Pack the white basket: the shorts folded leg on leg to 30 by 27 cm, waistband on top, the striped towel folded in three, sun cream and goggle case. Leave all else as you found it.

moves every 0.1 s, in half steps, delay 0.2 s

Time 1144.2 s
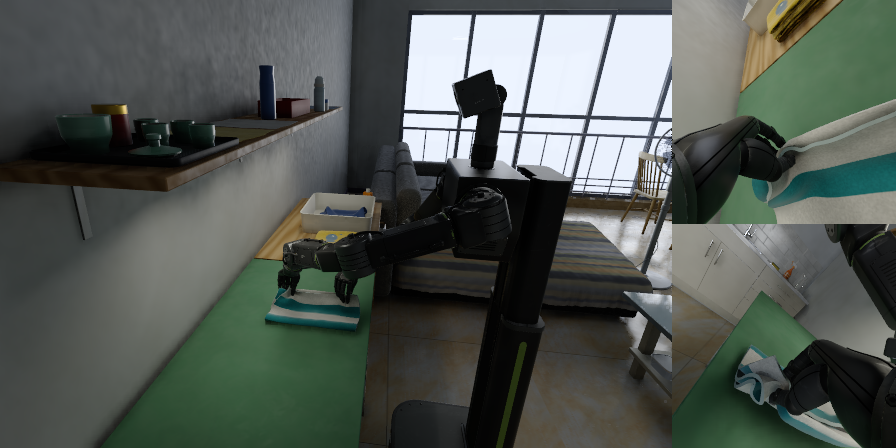C521 R513669515489597477461474412004t512526605i518543606m503543607r490536601l477539592e582635593 L466669523492598485528487405000t517458602i517439605m502453609r489454602l476430592e516599450

R496448462504500499500 L493446459511496501500
R497446467 L494444467511496501500e499474453
R499444476502500499500 L495442474511496501500
R501442479502500499500 L495440478510496500500
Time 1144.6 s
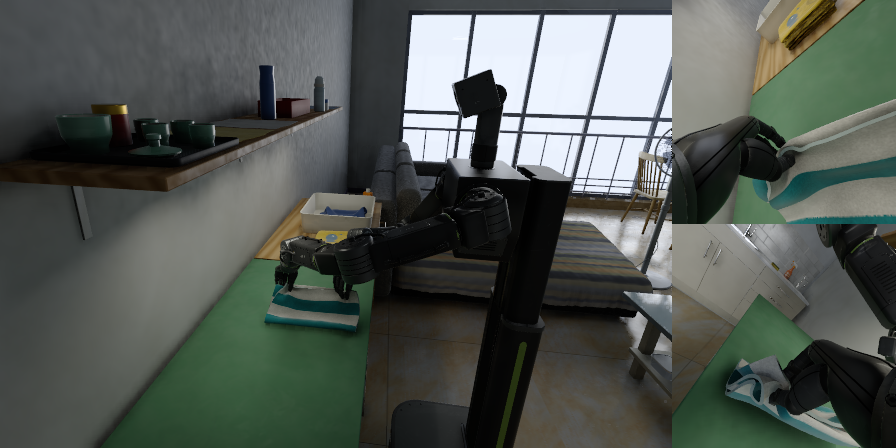C521 R512661508490597479461477411004t512526605i518543606m502543607r490536601l477539592e577635589 L465661517491599491528494404000t517458601i517439605m502452609r489454602l476430592e516596440

R501440482 L497438480510496500500
R500440484502500499500 L496436482508496501500
R500438487 L496436482508496501500
R501440489502500499500 L497436487508496501500
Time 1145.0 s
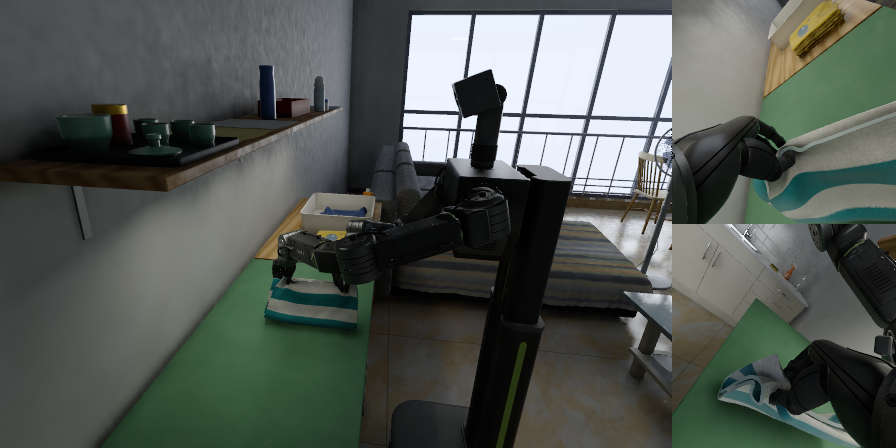C521 R512654505491597480461478411004t512526605i518543606m502543607r490536601l477539592e572634587 L464654513491599496530499405000t517458601i517439605m502452609r489454602l476430592e516592433

R501442492 L498440491508496501500
R503450495 L498450494
R503460498 L499458498
R504474499 L499472498503498500500
